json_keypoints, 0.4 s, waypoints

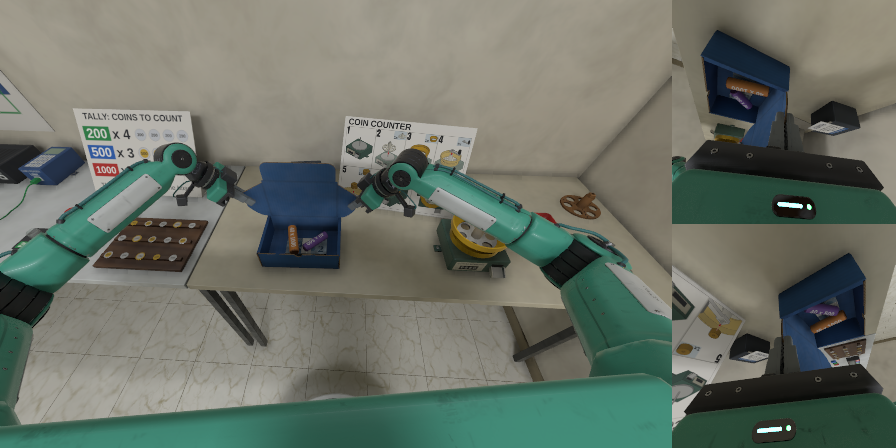R 646 -91 950, 33 50 -80, -86 51 -3, 2. L 682 208 954, 18 -57 -80, 97 25 4, 2. Base. Head -4 48. Camera 135 -5 1443, 66 -5 -75, -7 -100 0
{"right": {"points": [606.2, -150.6, 1046.1, 655.5, -96.5, 950.4, 636.6, -85.2, 949.6]}, "left": {"points": [660.3, 276.0, 1049.7, 692.7, 210.3, 954.0, 671.3, 204.7, 953.2]}, "base": [0.0, 0.0, 0.000], "head": [-0.069, 0.837]}

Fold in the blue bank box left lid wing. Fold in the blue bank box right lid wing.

{"right": {"points": [571.0, -126.1, 1040.1, 637.8, -87.2, 947.8, 624.1, -72.3, 946.4]}, "left": {"points": [619.1, 261.6, 1045.0, 672.0, 205.6, 952.4, 654.9, 195.3, 951.1]}}
